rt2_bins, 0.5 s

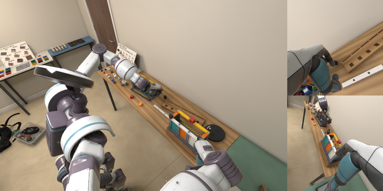R 431 -568 344, 0 0 -100, 71 70 0, 119, tips 21 -14 152, 30 130 154, 6 130 154. L 701 51 148, 3 2 -100, -100 -4 -3, 17, tips 24 -32 133, 26 -83 135, 9 -54 93. Camera 105 -689 1065, 39 62 -68, 78 -61 -11

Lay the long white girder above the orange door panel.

0 128 128 128 128 128 128 0 128 128 128 128 128 128 128 128 128 123 61 83 128 128 122 223 128 127 128 128 129 128 128 127 128
